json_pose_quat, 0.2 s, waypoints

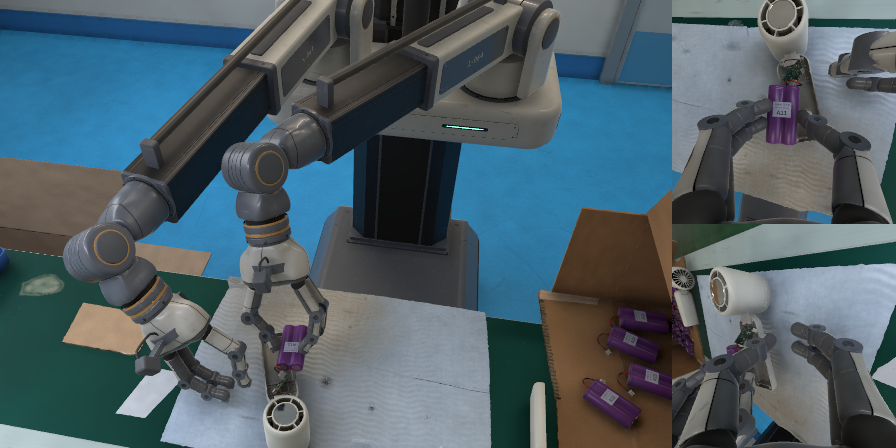R 741 -164 795, 12 61 -78, 13 -79 -60, 15, tips 0 -17 146, 12 15 147, -12 16 147. L 676 -98 818, 41 23 -88, 11 -97 -21, 28, tips 0 22 145, 12 -21 146, -12 -25 146. Camera 1151 61 1503, -72 -14 -68, -18 98 -1
{"right": {"position": [0.741, -0.164, 0.795], "rotation": [0.319, -0.944, -0.041, -0.077], "gripper": 0.015, "thumb": [0.000, -0.017, 0.146], "index": [0.012, 0.015, 0.147], "middle": [-0.012, 0.016, 0.147]}, "left": {"position": [0.676, -0.098, 0.818], "rotation": [0.114, -0.969, -0.030, -0.215], "gripper": 0.028, "thumb": [0.000, 0.022, 0.145], "index": [0.012, -0.021, 0.146], "middle": [-0.012, -0.025, 0.146]}}

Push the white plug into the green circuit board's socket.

{"right": {"position": [0.741, -0.164, 0.794], "gripper": 0.016, "index": [0.012, 0.016, 0.147]}, "left": {"position": [0.678, -0.107, 0.818], "rotation": [0.126, -0.966, -0.085, -0.208], "gripper": 0.014, "thumb": [0.000, 0.010, 0.141], "index": [0.012, -0.016, 0.145], "middle": [-0.012, -0.013, 0.143]}}
